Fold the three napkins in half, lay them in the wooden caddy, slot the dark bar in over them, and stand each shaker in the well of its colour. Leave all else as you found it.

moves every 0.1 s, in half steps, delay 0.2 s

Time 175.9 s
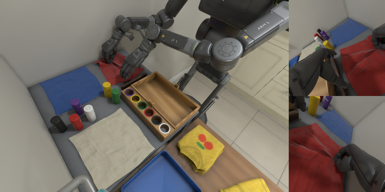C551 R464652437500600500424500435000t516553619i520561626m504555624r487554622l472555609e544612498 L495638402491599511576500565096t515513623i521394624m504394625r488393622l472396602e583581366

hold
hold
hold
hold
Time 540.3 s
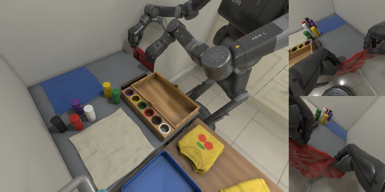C551 R499639459490598484425483436000t517540624i523551626m508550626r487547622l473549609e588603520 L521639434491594534580486559000t517455623i522443626m504449624r488452622l472450609e575585358

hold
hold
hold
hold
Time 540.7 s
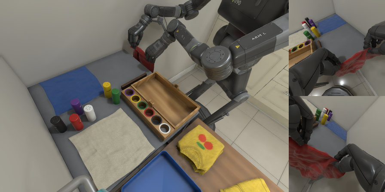C551 R499639459490598484425483436000t517540624i523551626m508550626r487547622l473549609e588603520 L521639434491594534580486559000t517455623i522443626m504449624r488452622l472450609e575585358

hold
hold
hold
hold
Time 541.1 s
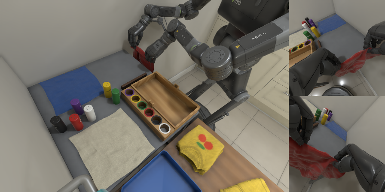C551 R499639459490598484425483436000t517540624i523551626m508550626r487547622l473549609e588603520 L521639434491594534580486559000t517455623i522443626m504449624r488452622l472450609e575585358

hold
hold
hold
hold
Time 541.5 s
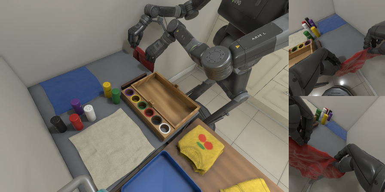C551 R499639459490598484425483436000t517540624i523551626m508550626r487547622l473549609e588603520 L521639434491594534580486559000t517455623i522443626m504449624r488452622l472450609e575585358

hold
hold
R498502496 L498502496
R494506491 L495506492
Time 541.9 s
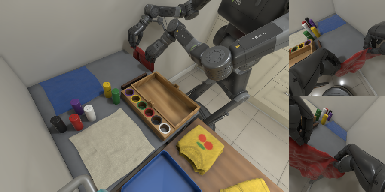C551 R499639459490598484425483436000t517540624i523551626m508550626r487547622l473549609e588603520 L521639434491594534580486559000t517455623i522443626m504449624r488452622l472450609e575585358

R490510489 L490512489
R489512488 L489514488
R487514487 L488514485
R486514484 L486514484
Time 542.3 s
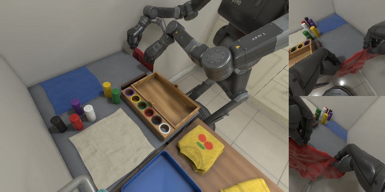C551 R497641458490598484425483436000t517540624i523551626m508550626r487547622l473549609e587603519 L520641432491594534580486559000t517455623i522443626m504449624r488452622l472450609e575585358

R485514483 L483514482
R483514482 L482514484
R480510480e483510475 L480512480
R478508479e480508473 L478508479
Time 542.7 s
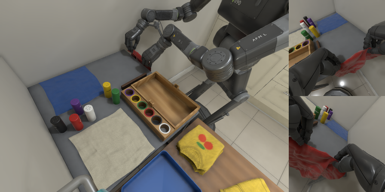C551 R494644455490598484425483436000t517540624i523551626m508550626r487547622l473549609e584605515 L516644429491594534580486559000t517455623i522443626m504449624r488452622l472450609e576586357

R475504477e477506473 L476504475
R473502476e474502474 L475502477
R472502473 L472504473
R471502472 L469502471e492486495
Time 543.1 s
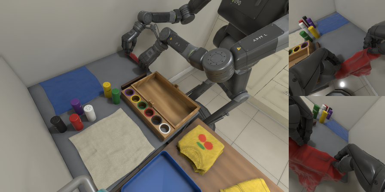C551 R489646451490598484425483436000t517540624i523551626m508550626r487547622l473549609e580606510 L512646425491594534580486559000t517455623i522443626m504449624r488452622l472450609e576585356

R469502471 L468502468
R468500468 L467500470
R467500470 L467500470
R466498468 L466500468
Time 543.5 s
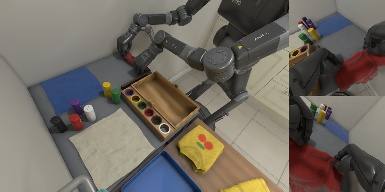C551 R482647445491598484425483436000t517540624i523551626m508550626r487547622l473549609e574606504 L505647420491594534580486558000t517455623i522443626m504449624r488452622l472450609e574583354

R466498468 L467500467
R467498467 L467500467
R467500470 L467500470
R469500471 L469500471
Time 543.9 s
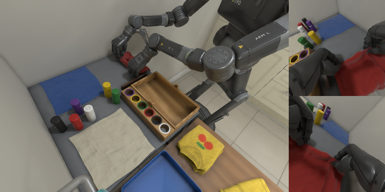C551 R475648439491598484425483436000t517540624i523551626m508550626r487547622l473549609e567605497 L498648414491594534580486558000t517455623i522443626m504449624r488452622l472450609e574582353

R469498471 L469498471
R469498471 L469498471e490488505
R471498472 L471498472e488486507
R472498473 L472498473e487488509
